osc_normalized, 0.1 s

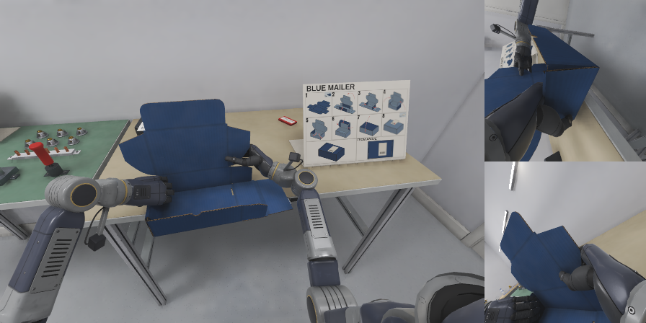R 606 -108 974, 12 99 -6, 96 -10 27, 0, tips 18 48 122, 21 61 125, 5 56 124, -11 52 121, -27 57 109. L 578 122 896, 69 5 -73, 7 99 13, 15, tips 16 -37 122, 21 -68 124, 4 -64 125, -13 -65 122, -28 -67 110. Base. Camera 115 -22 1361, 76 -20 -62, -26 -97 0

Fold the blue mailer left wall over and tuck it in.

[0.000, 0.000, 0.000, 0.000, 0.000, 0.000, 1.00, 0.000, 0.000, 0.000, 0.000, 0.000, 0.000, 0.000, 0.000, 0.000, 0.000, 0.000, 0.000, 0.000, 0.000, 0.000, 0.012, 0.001, -0.004, 0.002, 0.002, -0.008, 1.00, 0.000, -0.010, -0.004, 0.001, 0.006, -0.002, -0.001, 0.012, -0.004, 0.000, 0.006, 0.000, -0.001, 0.008, 0.000, 0.000, 0.000, 0.000]
